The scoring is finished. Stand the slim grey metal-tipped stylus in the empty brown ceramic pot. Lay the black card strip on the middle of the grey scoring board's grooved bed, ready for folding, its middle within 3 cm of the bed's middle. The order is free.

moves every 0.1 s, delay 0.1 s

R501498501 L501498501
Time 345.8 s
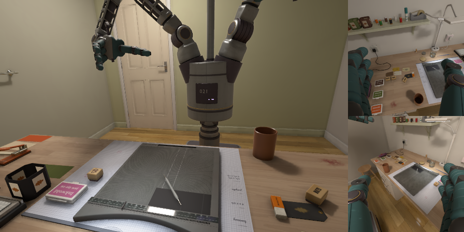C518 R437491468558526423419506442202t500381732i537616735m500616735r463616735e427377584 L590454391467536413408508538202t500620732i537383734m500383734r463383734e643349547

Rt500512505i500494503m500494503r500494503
Rt500550516i500470511m500470511r500470511
Rt500603513i500435516m500435516r500435516 L502499501
Rt500642489i500421512m500421512r500421512
Rt500640462i500429504m500429504r500429504
Ri500458499m500458499r500458499
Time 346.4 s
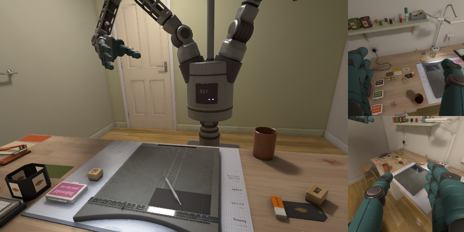C518 R437491468558526423419506442065t500468748i537561751m500561751r463561751e427377584 L590454391467536413408508538202t500620732i537383734m500383734r463383734e643349547

Rm500480498
Rt500532478i500490498m500475498r500490498
Rt500526481m500473499
R503500497t500526479m500473498
R505502493500500501500t500525480m500469498
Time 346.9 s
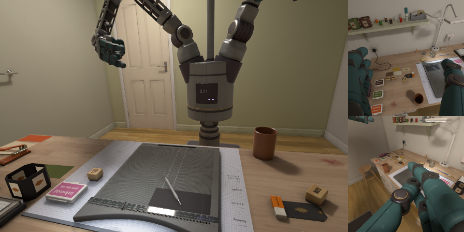C518 R437491468558526423419506442000t500532730i537516749m500554753r463516749e427377584 L590454391467536413408508538202t500620732i537383734m500383734r463383734e643349547

R509505486500499502500t500529477m500478499
R512508481500499504500t500532474m500480499
R517511473500499505500t500532473m500479499
R519514468500499507500t500531473m500482499
R523516462500498508500t500531473m500481499
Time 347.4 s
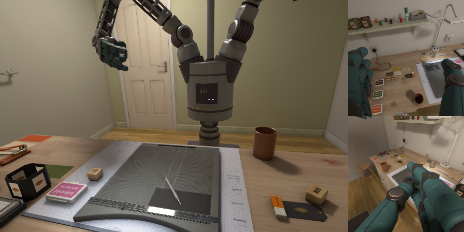C518 R441496460558528424420503440000t500527731i537515749m500550753r463515749e426379580 L590454391467536413408508538202t500620732i537383734m500383734r463383734e643349547

R524518458500498510500t500532471m500484499
R526519456500498511500t500533469m500483499
R526519455500498512500t500530473m500485499
R527519455501498513500t500533471m500483499
R526519455501498514500t500533471m500485499
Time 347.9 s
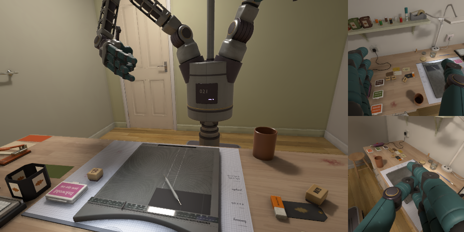C518 R454506439557536427424490436000t500526730i537515748m500549753r463515748e424385567 L590454391467536413408508538202t500620732i537383734m500383734r463383734e643349548

R526518455500498515500t500532472m500483499
R526518455500498515500t500529475m500484499
R526519455500498515500t500532472m500483499
R527519455500498515500m500485499
R526518454500498515500t500530475
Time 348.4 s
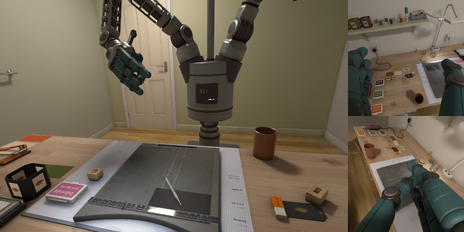C518 R467517416553548430433473431000t500525730i537515748m500548753r463515748e427390550 L590454391467536413408508538202t500620732i537383734m500383734r463383734e643349548

R526518455500498515500t500532473
R526519455499498515500t500529476
R526520455499498514500t500533472
R525520455499498514500t500529475
R525520455499499514500t500533472
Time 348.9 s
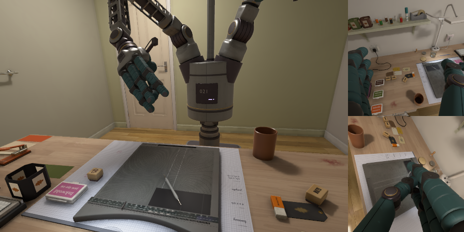C518 R481529394544559433446458427000t500525730i537515748m500549753r463515748e434398531 L590454391467536413408508538202t500620732i537383734m500383734r463383734e643349548

R525521456499499513500
R524522456499499512500
R523523455499498512500t500529476
R523526456499499511500t500532473
R524527457499499510500t500529475
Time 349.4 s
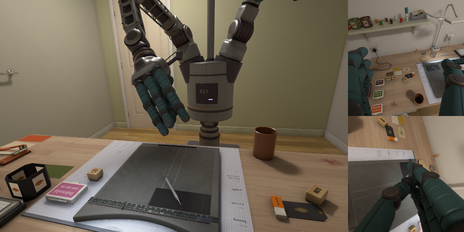C518 R494541372535567434459448425000t500525730i537515748m500549753r463515748e449407510 L590454391467536413408508538202t500620732i537383734m500383734r463383734e643349548

R522530459499500509500t500533472
R520529461499500507500t500529476
R517531466499501506500t500532473
R514528472498501505500
R511525479
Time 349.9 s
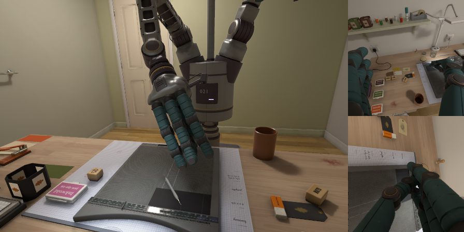C518 R505557352529571436468444424000t500525730i537515748m500549753r463515748e473420491 L591454391467536413408508538202t500620732i537383734m500383734r463383734e643349548

R506519485498501502500
R504514490
R501508494
R499503498
hold
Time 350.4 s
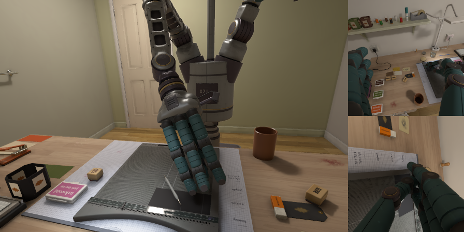C518 R510567345527571435470442424000t500525729i537515748m500549753r463515748e479431485 L591454391467536413408508538202t500620732i537383734m500383734r463383734e643349548

hold
hold
R499498501
hold
R500499502
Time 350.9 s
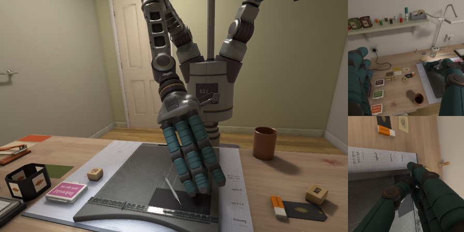C518 R510567344526571434470441425000t500525729i537515748m500549753r463515748e478432485 L591454391467536413408508538202t500620732i537383734m500383734r463383734e643349548

R499501502
R499503502
R499504501e507507496
R500504502e506507496
R500504501e504508497
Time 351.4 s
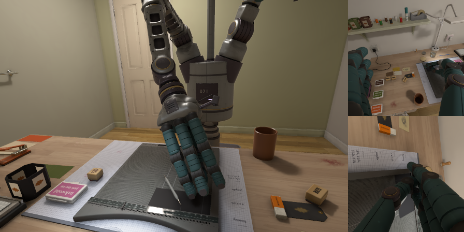C518 R510569344526571434470441425000t500525729i537515748m500549753r463515748e478433485 L590454391467536413408508538202t500620732i537383734m500383734r463383734e643349548

R499504502e502509497
R499504502e503508497
R500504502e501508498
R500503501e501508498
R499504502e500509498
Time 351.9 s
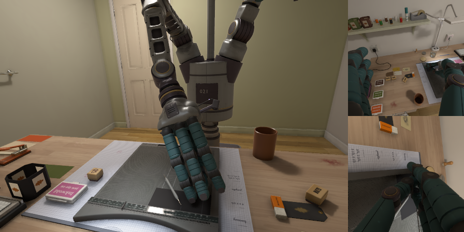C518 R510572344526571434470441425000t500525729i537515748m500549753r463515748e478435484 L591454391467536413408508538202t500620732i537383734m500383734r463383734e643349548

R499503502e501508498
R500504502e502508498
R501503501e502509497
R500504502t500533474m500483499e502509497
R500498502t500535474m500482499
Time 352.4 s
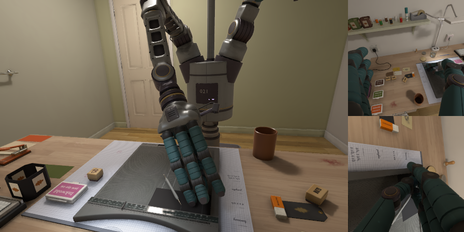C518 R510574344526571434470441425000t500525729i537515748m500549753r463515748e477438484 L591454391467536413408508538202t500620732i537383734m500383734r463383734e643349548

Rt500535475m500481499
Rt500532478m500479499r500499500
Rt500536474
Rt500536474m500479499
Rt500530479
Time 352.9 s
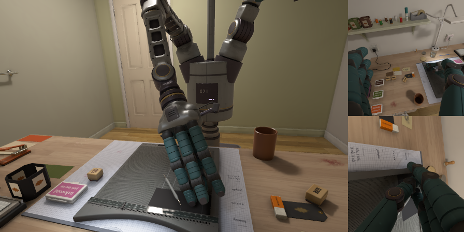C518 R510574344526571434470441425000t500530729i537515748m500552753r463515749e477438484 L591454391467536413408508538202t500620732i537383734m500383734r463383734e643349548

Rt500530479
R500500502t500528480m500475499
R499501503t500527481r500499500
R498501507t500526482
R495501512t500527482m500474499
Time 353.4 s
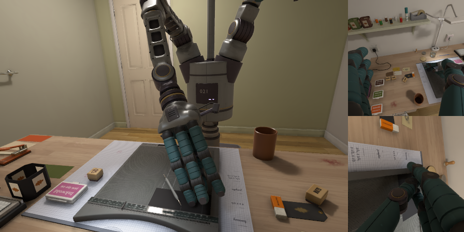C518 R510574344526571434470441425000t500531730i537515748m500554753r463516749e477438484 L591454391467536413408508538202t500620732i537383734m500383734r463383734e643349548

R492500519r500497500
R490500525t500526482r500495499
R489499531t500523485m500473499
R489499534t500523484m500473499r500495499
R491499535t500523485r500496499e457512525
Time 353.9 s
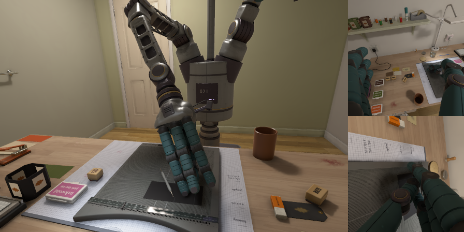C518 R505574354525571434470441425000t500533729i537515748m500557753r463515749e457441491 L590454391467536413408508538202t500620732i537383734m500383734r463383734e643349548

R493500534m500472499r500498499e465510523
R494500534m500471499r500500499
R493499534t500523484r500501500
R495499532t500523485
R496499528t500523484
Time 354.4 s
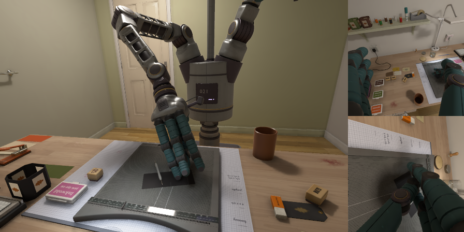C518 R501575370525571434470441425000t500533729i537515748m500557752r463514748e435448505 L590454391467536413408508538202t500620732i537383734m500383734r463383734e643349548

R498499522t500523485r500501500
R498499515t500524484
R500498508t500523485
Rt500523484
Rt500522485m500471499
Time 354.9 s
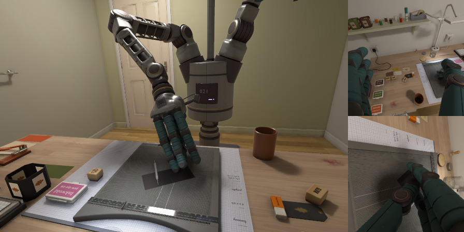C518 R500575378526571434470441425000t500533729i537515748m500557752r463515748e427450512 L590454391467536413408508538202t500620732i537383734m500383734r463383734e643349548

hold
hold
Rt500524484
Rt500523484
R500497502t500524484
Rt500523485
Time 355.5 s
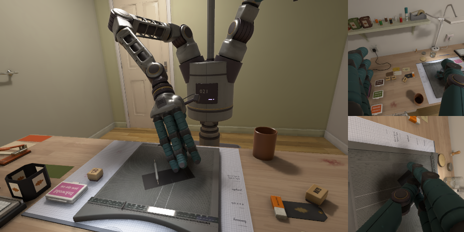C518 R500575378526571435470442425000t500533729i537515748m500557752r463515748e428449511 L590454391467536413408508538202t500620732i537383734m500383734r463383734e643349548

Rt500523484
Rt500521484m500472499
Rm500473499
Rt500522482m500474498
R500499501t500525480m500475498
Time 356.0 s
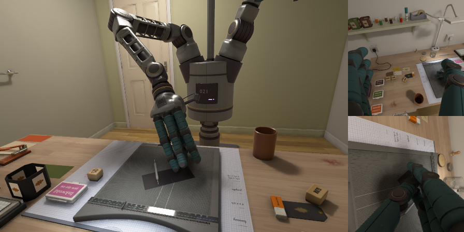C518 R500574378526571435470442425000t500530730i537515748m500554753r463515748e428448512 L590454391467536413408508538202t500620732i537383734m500383734r463383734e643349548

R500501502t500525479m500476499
R500502502t500526478m500480500
R499503501t500527478m500476499
R500498501t500535473m500479499r500499500
Rt500533475m500474498r500498500
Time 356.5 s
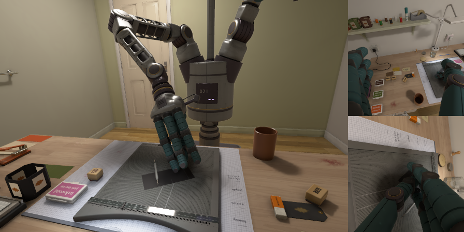C518 R500575378526571434470441425000t500528730i537515748m500552753r463517749e427449512 L590454391467536413408508538202t500620732i537383734m500383734r463383734e643349548

Rt500531478m500476499
Rt500529480m500477499
Rt500530479m500475499
Rt500528480m500475499
R499499501t500528481
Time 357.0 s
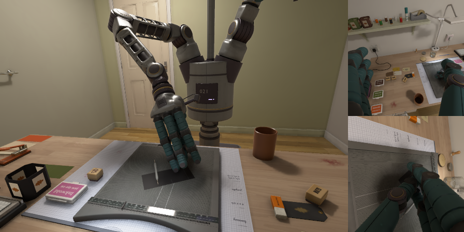C518 R500575378526571434470441425000t500531730i537515748m500554753r463516749e428449512 L590454391467536413408508538202t500620732i537383734m500383734r463383734e643349548

R499501501t500526482m500475499
R500502501500501500500t500527482r500498499
R502502502500503500500t500526483
R503501503500507500500t500525483m500473499
R504501505500510500500t500523485r500496499
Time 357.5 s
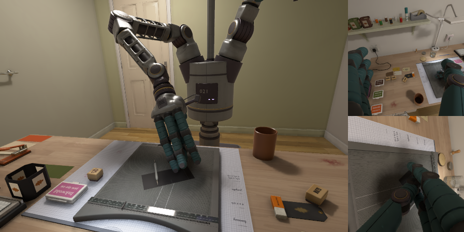C518 R501575379524571434468441426000t500533729i537515748m500557753r463517749e427450512 L590454391467536413408508538202t500620732i537383734m500383734r463383734e643349548

R505500505500513500500
R506500505500516499500r500494499e499531499
R507500505500517499500r500493499e503532496 Le500501497
R507500506500517499500r500493499
R505499505499515500500r500490498
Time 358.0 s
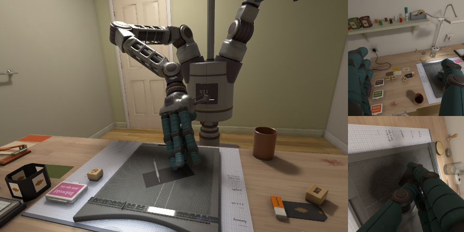C518 R503575380508571430451441435000t500534729i537515748m500557752r463519750e426462512 L590454391467536413408508538202t500620732i537383734m500383734r463383734e643349548

R504500504500511500500
R502500503500508500500r500492498
Rr500492498
hold
hold
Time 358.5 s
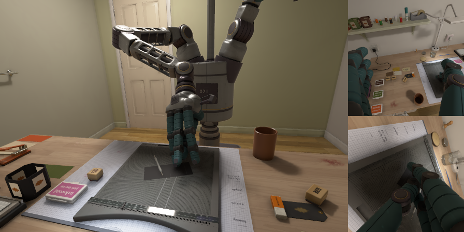C518 R503575381497570429443440444000t500534729i537515748m500557752r463515749e429468509 L590454391467536413408508538202t500620732i537383734m500383734r463383734e643349548

R500494501501501498500r500493498
R499488501503502498500e502493498
R498481500505504497500 Le501500495
R496478498507507496500r500503501
R493479498510509494500r500505501
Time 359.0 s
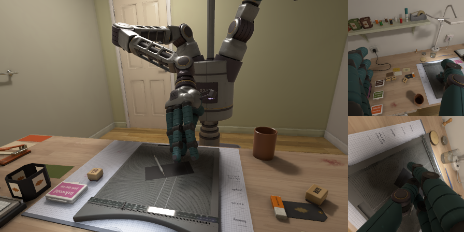C518 R503570381496573432439445444000t500534729i537515748m500557752r463509747e430465509 L590454391467536413408508538202t500620732i537383734m500383734r463383734e643348547

R491476496512511493500t500521485m500472499r500505501
R490477496513511493500t500521484m500473499
R489480496512511494500t500521484m500470498
R488482496511510494500t500522482m500474498
R487484496509509495500t500524480m500473499
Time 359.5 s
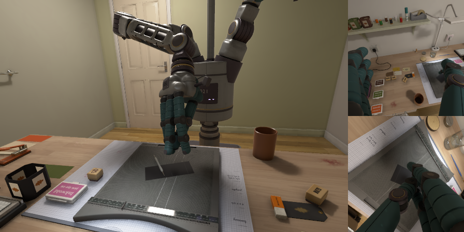C518 R498562380493586450423463447000t500530730i537515748m500554752r463514748e435453505 L590454391467536413408508538202t500620732i537383734m500383734r463383734e643349548

R488487497507506497500t500525479m500479500
R490490498504504498500t500525478m500477499
R494493499m500479499
R497497500500501500500t500529474m500480499
Rt500528475m500483499
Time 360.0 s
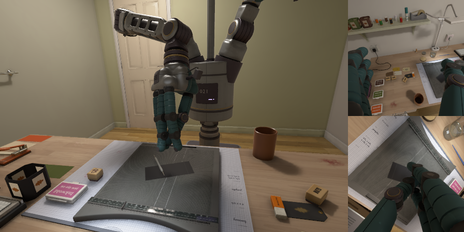C518 R494557378494591459418472451000t500528730i537515748m500551753r463514748e437450503 L590454391467536413408508538202t500620732i537383734m500383734r463383734e643349548

Rt500532470m500482499
Rt500526476m500484500
Rt500528475m500482499
Rt500532472m500484499
R499498502t500527477m500484499
Rt500528476
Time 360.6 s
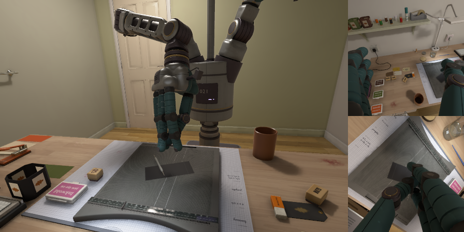C518 R494558378494591458418472451000t500527729i537515748m500550753r463514748e438450503 L590454391467536413408508538202t500620732i537383734m500383734r463383734e643349548

Rt500528477m500482499
R499498501t500529476m500484499
Rt500528477m500483499
Rt500529476m500484499
Rt500515486i500508502m500489500r500509502
Rt500486503i500543503m500511500r500549503
Rt500434515i500602488m500542494r500602488
